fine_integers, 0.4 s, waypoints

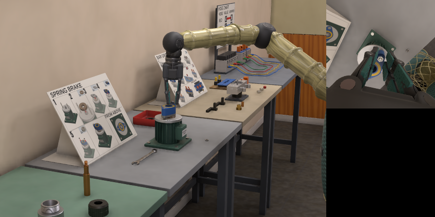R 778 -192 180, 1 0 -100, -99 -13 -1, 22. Camera 414 1890 680, 18 -95 -25, -98 -19 0
77844,-19165,18040,-23516,20725,-22,2197

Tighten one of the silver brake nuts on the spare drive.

77788,-19245,17981,-30021,9206,-57,2146
